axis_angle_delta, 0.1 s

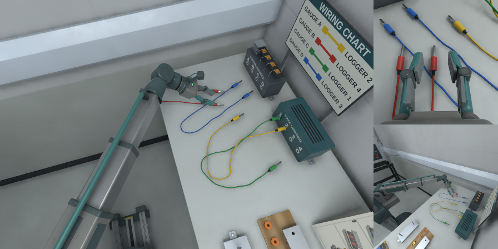R 628 -653 64, -29 -76 -58, -93 36 0, 40. Base. Camera 159 -438 804, 45 -10 -89, -28 -96 -4

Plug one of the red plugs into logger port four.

position: 0.5 0.5 -0.1; rotation: -0.27 0.25 -0.93 0.6
base: 0.0 0.0 0.0
